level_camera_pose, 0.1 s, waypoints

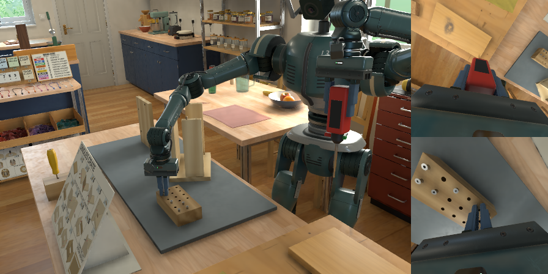R -179 659 1162, 0 100 0, -99 0 11, 6. L 292 277 829, -6 99 -13, -72 4 69, 42. Base. Camera 737, -2 37 93, 100 5 0
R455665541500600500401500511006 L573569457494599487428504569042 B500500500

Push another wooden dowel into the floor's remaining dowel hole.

R455663541500600500401500511000 L573569457494599487428504569032
